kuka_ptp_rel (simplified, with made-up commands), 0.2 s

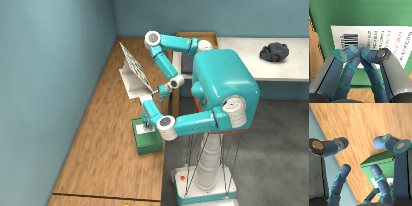R joints 101 35 -116 141 55 -93 33, 343 -210 1007, 55 -34 -76, -2 90 -43, 49, tips 0 -31 123, 32 0 124, 0 31 123, -31 0 124. L joints 74 8 -78 72 74 -81 -51, 422 -45 909, 0 0 -100, 63 77 0, 0, tips 0 5 123, 5 0 123, 0 -5 123, -5 0 122. Torso joints 542. Base. Camera 462 1056 2102, -6 -74 -67, -99 11 -4

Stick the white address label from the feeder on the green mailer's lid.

R: PTP_REL {A1 -0.03, A2 0.06, A3 -0.06, A4 -0.07, A5 -0.08, A6 0.09, A7 -0.09}
R: GRIP(49.6)
L: PTP_REL {A1 0.33, A2 0.41, A3 0.32, A4 1.81, A5 0.13, A6 -0.78, A7 1.32}
L: GRIP(0.2)
